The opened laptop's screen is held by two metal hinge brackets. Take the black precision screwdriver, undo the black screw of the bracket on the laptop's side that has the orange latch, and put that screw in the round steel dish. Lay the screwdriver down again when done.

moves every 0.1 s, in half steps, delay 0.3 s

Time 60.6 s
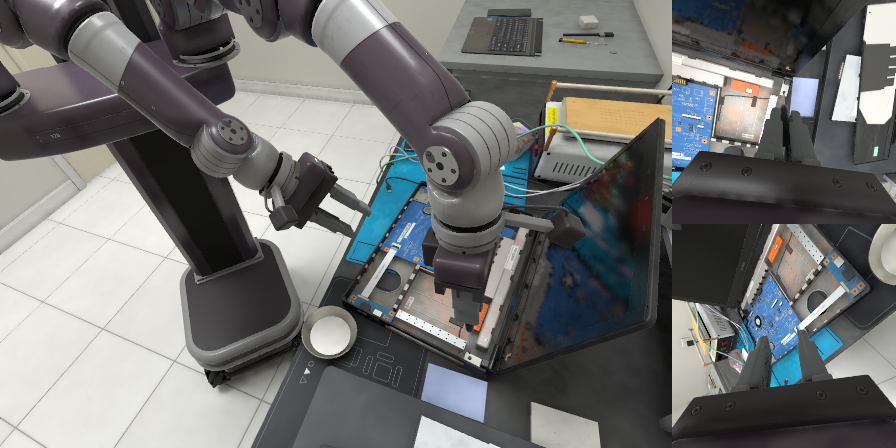C547 R496597346573568504435571472034e403514365 L530602307515598483455492411011e479521366

R499480512534516494497
R499480512534514494500
R499480512534514494500
R499480512532514494500
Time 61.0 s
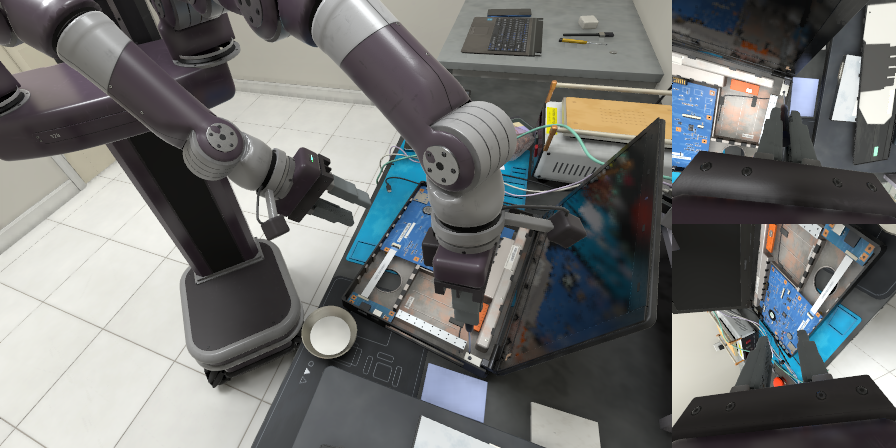C547 R496593348577563511437577498034e402513363 L530602307515598483455492411011e479521366

R499480512532516494500
R501480512534516494500
R501480510532514494500
R498488506520508495500
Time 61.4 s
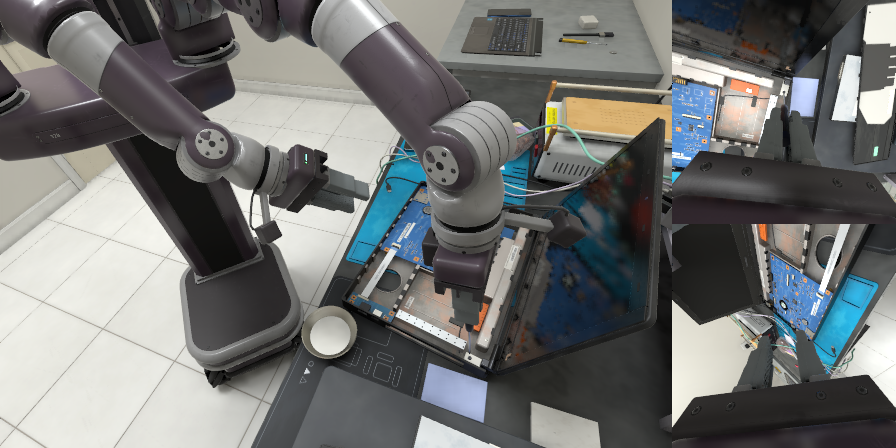C547 R497589351581556517442577525031e401512363 L530602307515598483455492411011e479521366

hold
hold
hold
hold
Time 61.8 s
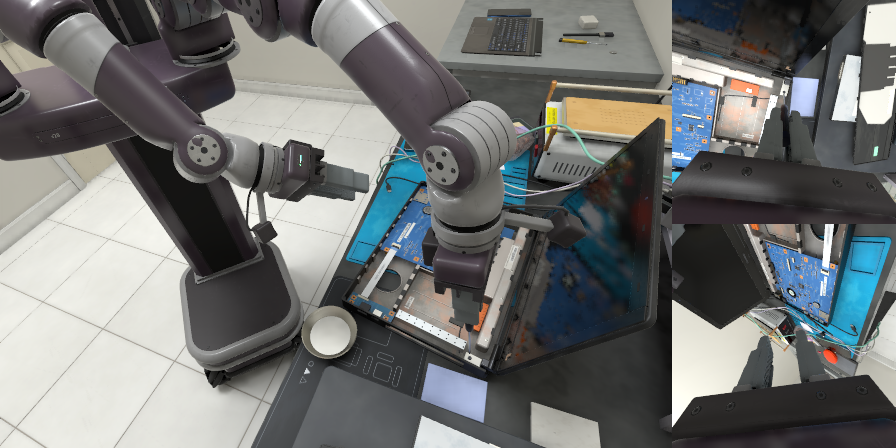C547 R497586353585549520448573544031e400512363 L530602307515598483455492411011e479521366

Re510488497
hold
hold
hold
L498504500
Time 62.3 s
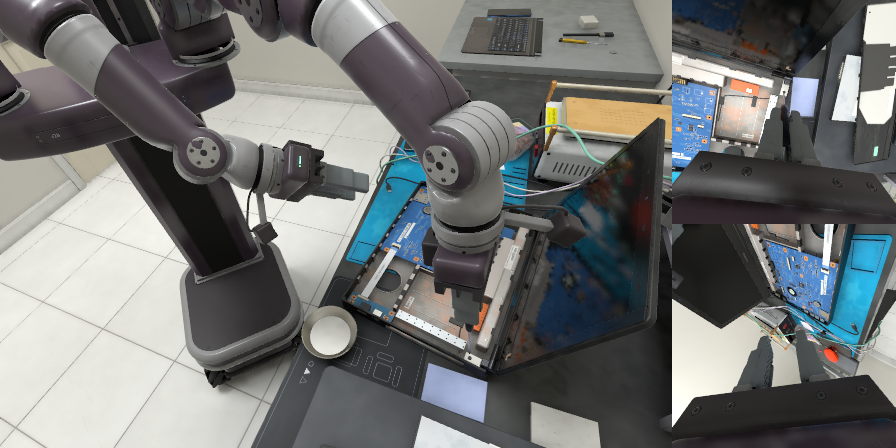C547 R497587353585549520448573543031e401512362 L530602307515598483455492411011e479521366

L498510498
L498512498
L498508498
L496506502
L496506502500494502500
